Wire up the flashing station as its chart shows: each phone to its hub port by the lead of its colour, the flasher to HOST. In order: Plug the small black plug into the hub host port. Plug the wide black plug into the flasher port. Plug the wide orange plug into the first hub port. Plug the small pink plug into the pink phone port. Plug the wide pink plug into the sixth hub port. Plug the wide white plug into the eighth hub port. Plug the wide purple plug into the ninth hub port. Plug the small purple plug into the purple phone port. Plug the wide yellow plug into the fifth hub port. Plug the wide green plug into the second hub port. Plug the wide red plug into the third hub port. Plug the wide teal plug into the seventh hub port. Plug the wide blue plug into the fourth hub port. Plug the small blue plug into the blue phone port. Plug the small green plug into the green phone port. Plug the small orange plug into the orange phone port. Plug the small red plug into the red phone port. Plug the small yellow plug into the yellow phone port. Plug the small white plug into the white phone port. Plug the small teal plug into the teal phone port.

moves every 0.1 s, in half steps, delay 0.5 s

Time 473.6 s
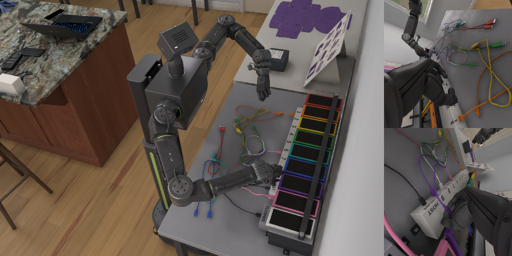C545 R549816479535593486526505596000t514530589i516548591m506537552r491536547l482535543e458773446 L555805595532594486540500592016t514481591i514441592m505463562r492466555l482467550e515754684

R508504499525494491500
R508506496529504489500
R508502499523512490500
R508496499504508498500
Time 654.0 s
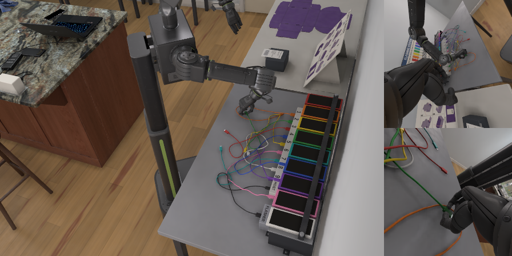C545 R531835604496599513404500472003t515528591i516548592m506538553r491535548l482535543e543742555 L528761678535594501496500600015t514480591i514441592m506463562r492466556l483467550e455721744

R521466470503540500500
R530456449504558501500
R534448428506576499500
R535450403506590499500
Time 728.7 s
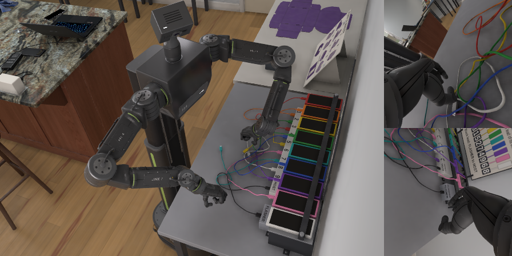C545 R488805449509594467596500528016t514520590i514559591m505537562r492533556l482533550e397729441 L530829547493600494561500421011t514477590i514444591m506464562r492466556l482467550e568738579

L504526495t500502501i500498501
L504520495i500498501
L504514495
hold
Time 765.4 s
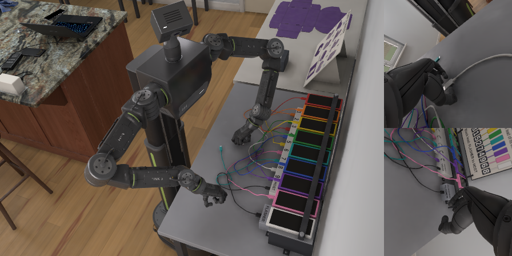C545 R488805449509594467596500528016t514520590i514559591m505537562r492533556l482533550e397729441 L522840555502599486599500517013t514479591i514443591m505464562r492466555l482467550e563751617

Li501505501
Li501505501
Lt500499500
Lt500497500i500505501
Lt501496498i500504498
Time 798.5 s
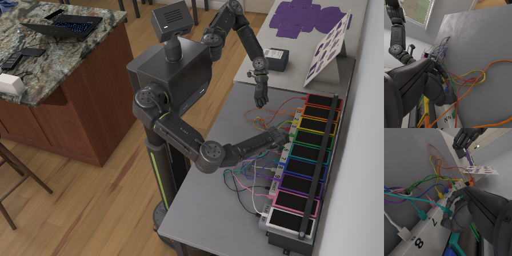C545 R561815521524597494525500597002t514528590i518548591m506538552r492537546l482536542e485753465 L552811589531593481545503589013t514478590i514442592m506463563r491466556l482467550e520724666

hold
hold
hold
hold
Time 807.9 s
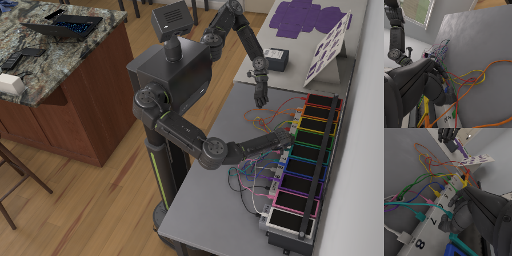C545 R564815520510599496540500592013t514521591i514557591m506536558r492535551l482533546e488751468 L552811589531593481545503589013t514478590i514442592m506463563r491466556l482467550e520724666

Rl500500501
R496498499
Ri500495500
Rt500501500
Rt499501500i500495500
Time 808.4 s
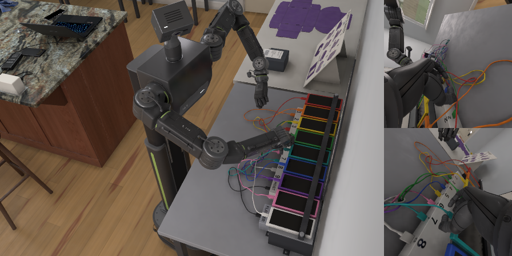C545 R564815520510599495540500592012t515522590i514557591m506537562r492534555l482533549e488751468 L552811589531593481545503589013t514478590i514442592m506463563r491466556l482467550e520724666

Rt500502500i501495500
Rt500503500i501495500
Rt500504500i500495500
Rt500504500i500497500
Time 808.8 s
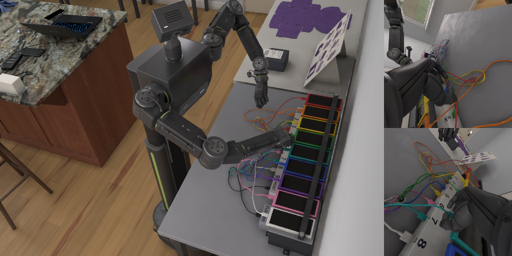C545 R564815520510599495540500592004t515527590i515550591m506537562r492534556l482533550e488751468 L552811589531593481545503589013t514478590i514442592m506463563r491466556l482467550e520724666

R498498499t500501500i499500500
R500498500t501505497i502494496r500500499l500500499
R506498499t502511493i503488492m500500497r500500497l500500498
R510496497t502516490i504484488l501500498
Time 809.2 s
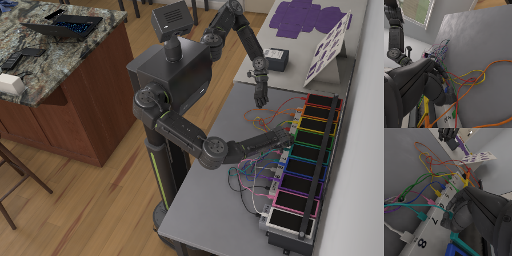C545 R564815520510599495540500592000t515529590i516545592m506537562r492534556l482533550e488751468 L552811589531593481545503589013t514478590i514442592m506463563r491466556l482467550e520724666

R511496496i502485488l501500498
R512500494t501517489i504484487m500500497r500500498l501500498
R512502491r500500498
Rm500500497r500500498l500500498
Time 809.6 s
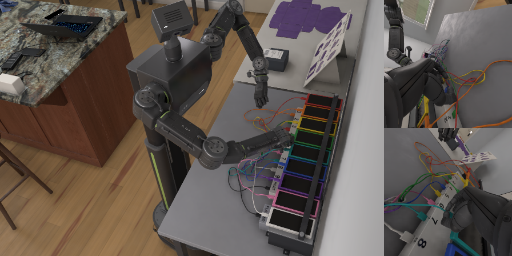C545 R564814520510599495540500592000t515530591i517544592m506537562r492534555l482533550e489751469 L552811589531593481545503589013t514478590i514442592m506463563r491466556l482467550e520724666

R510498490
Rt500518489i504484488m500500498r500500498l500500498
hold
Rm500500498r500500498l500501498
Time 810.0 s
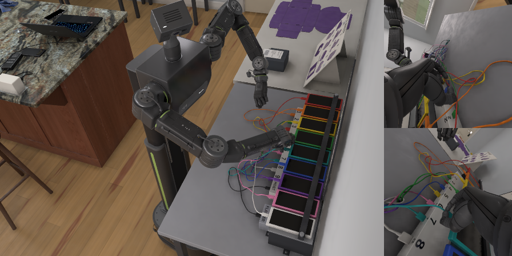C545 R565814520510599496540500592000t517530591i516543592m506537558r492534552l483533547e489752470 L551811589531593481545503589013t514478590i514442592m506463563r491466556l482467550e521725666

hold
hold
R504500495t499515491i503487490r499501500
R498500499500500500500t498504496i501499496m500500503r499500503l500500501
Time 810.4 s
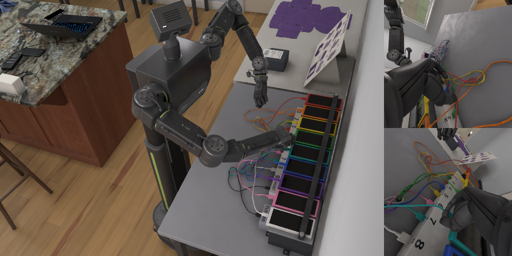C545 R565814520510599496539500592000t518530591i516543592m506537555r492534550l482533545e489752470 L551811589531593481545503589013t514478590i514442592m506463563r491466556l482467550e521725666

R496500502t496491500i498515499m500499506l500499505
R493496502t496486501i497520500m500498507r500500506l500499504
R482482506t496484502i497521502m499500505e497482485
R467466507t496486501i499510501m499501503l500500501
R441452491500504497500t499495499i500502500l500500501
R417446470500508497500t500500499m500501501l500500501
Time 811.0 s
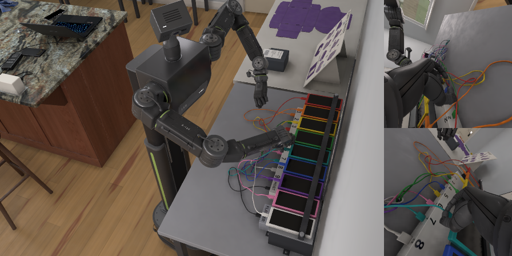C545 R565815520510599495539500592000t518530590i516544591m506537555r491534550l482534544e489752470 L552811589531593481545503589013t514478590i514442592m506463563r491466556l482467550e521725666

R395450440500514497500t501503499l500500501
R380458416500518497500l500500501e395452394
R379466395498520496500e378454399
R387470381498522496500l501500501
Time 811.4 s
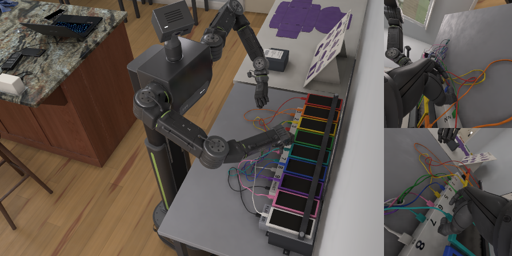C545 R562811521510599495540500592025t513513592i514565592m505536562r492534555l482533548e487748465 L552811589531593481545503589013t514478590i514442592m506463563r491466556l482467550e521724666

R400476368498522496500
R412482360497522495500
R420486353495522496500e359476456
R423488348495522496500e368476470
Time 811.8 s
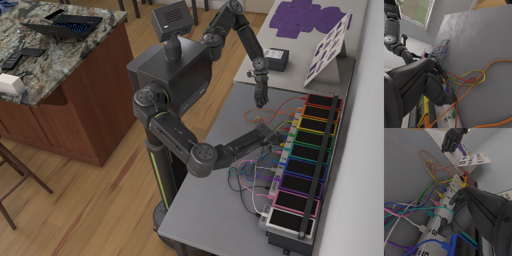C545 R546804511512599493547500588023t514515590i514563591m505537562r492534555l482533549e471740448 L552811589531593481545503589013t514478590i514442592m506463563r491466556l482467550e520724666

R425488347495522496500e372478481
R426490345495522496500e378482490
R429490345495522496500
R434490344495522496500
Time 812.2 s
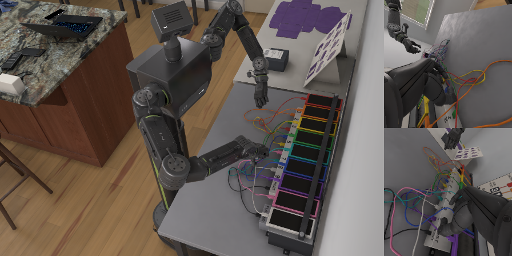C545 R530800489515598490558499582022t514515590i514563591m505537562r492534555l482533550e448736437 L552811589531593481545503589013t514478590i514442592m506463563r491466556l482467550e520725666

R440490346495522496500
R450490354494520498500
R460492379494516498500
R472492412496512499500
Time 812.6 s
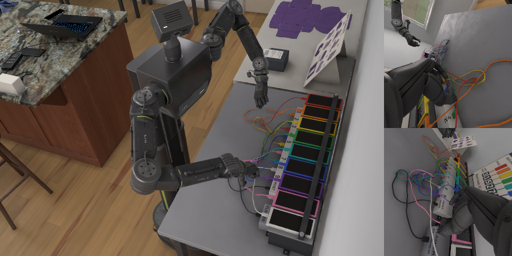C545 R518798464516598486567499574022t514515590i514563591m505537562r492534555l482533550e427733434 L552811589531593481545503589013t514478590i514442592m506463563r491466556l482467550e520725666

R482496448
R491496475498504499500
R495498493498502499500
hold
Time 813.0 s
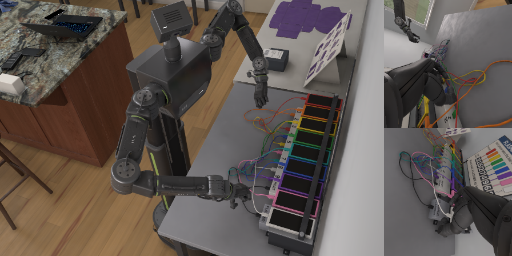C545 R509797439516597482576499565022t514515590i514563591m505537562r492534555l482533550e415732435 L552811589531593481545503589013t514478590i514442592m506463563r491466556l482467550e520725666

hold
hold
hold
hold
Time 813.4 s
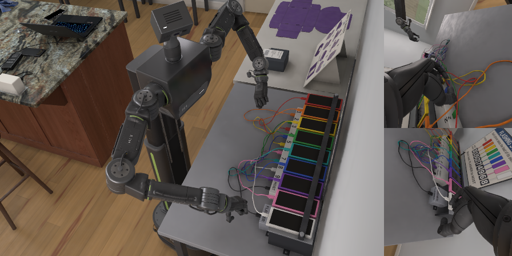C545 R507796430516597480578500562022t514515590i514563591m505537562r492534555l482533550e413732436 L552811589531593481545503589013t514478590i514442592m506463563r491466556l482467550e520725666

R500498503
hold
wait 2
R513506510500490500500t500503500i500497500
R528516519502478501500t500505500i500495500e541506494
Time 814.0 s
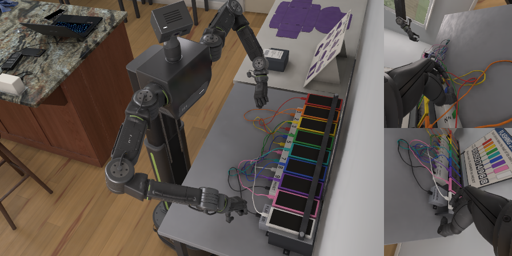C545 R507796430516597480579500562022t514515590i514563591m505537562r492534555l482533550e413732436 L552811589531593481545503589013t514478590i514442592m506463563r491466556l482467550e520725666

R552530534503460502500e579518491
R572540544503446505500i500496500
R583546550503440505500t500502500
R580548547503444505500i500498500
R564550538503458502500t500500499i500497499
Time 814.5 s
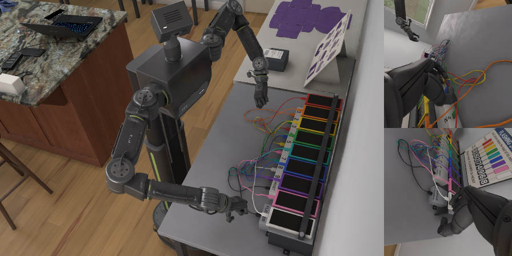C545 R508796431517597480577500564020t514517590i514562591m505537562r492534555l482533550e416733435 L552811589531593481545503589013t514478590i514442592m506463563r491466556l482467550e520725666

R549548526502472501500t501506498i502492497m500500498r500500498l500500499
R533546513t500501500i500498500m500499500r500500501l500500501
R522540504i499502501m500500501r500500501
R513528500498498499500t500498501r500500501l500500501
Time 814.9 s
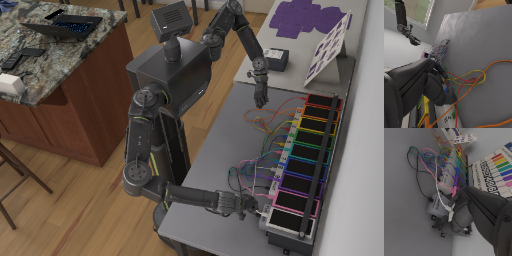C545 R520803437518598488555500584014t514521590i514557592m505537562r492534555l482533550e435738435 L552811589531593481545503589013t514478590i514442592m506463563r491466556l482467550e520725666

R506514499
Ri500501500
hold
hold
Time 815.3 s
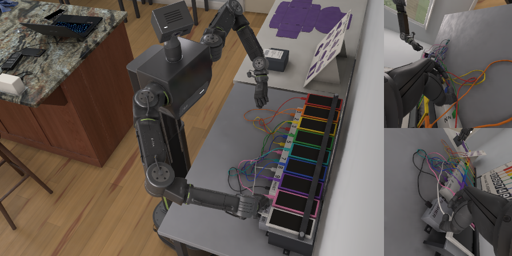C545 R528811442519598492541499591008t514524590i515553591m505536561r492534555l482533550e446744438 L552811589531593481545503589013t514478590i514442592m506463563r491466556l482467550e520725666

hold
hold
R496500499
hold
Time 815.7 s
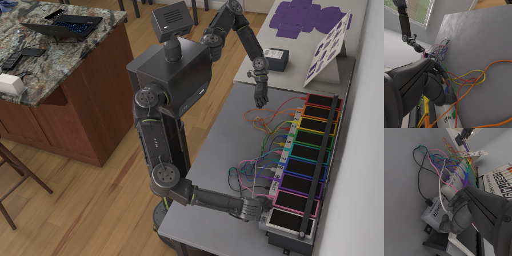C545 R530814442519598492540500592012t514522590i514557592m505537563r492534556l482533550e447745439 L552811589531593481545503589013t514478590i514442592m506463563r491466556l482467550e520725666

hold
R497498500
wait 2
R499498502t500505500i500495500
hold
R499498504i500495500
Ri501495500
Ri501495500
Rt500501500i500495500
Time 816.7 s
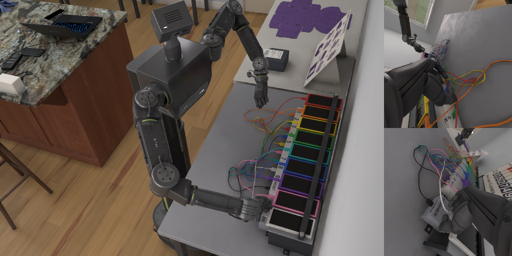C545 R529814441519598492540500592012t514522590i514557592m505537563r492534556l482533550e447745438 L552811589531593481545503589013t514478590i514442592m506463563r491466556l482467550e520725666

Rt500502500i500495500
Rt500503500i500495500
Rt501504500i501495499
Rt500504500
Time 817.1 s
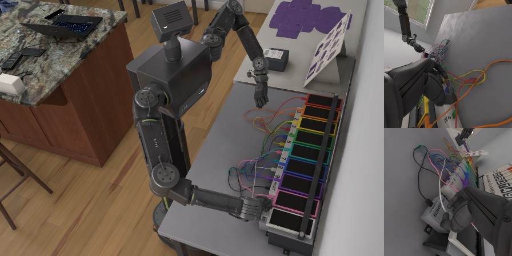C545 R529814442519598492540500592004t514527590i515550592m505537563r492534556l482533550e447745438 L552811589531593481545503589013t514478590i514442592m506463563r491466556l482467550e520725666

R500500497t501502499i501497498
R501500496t501509495i502491494m500500498r500500498l500500498
R505498494t502515491i503485490m500500497
R511496493t502517490i504484488r500500497l501500498
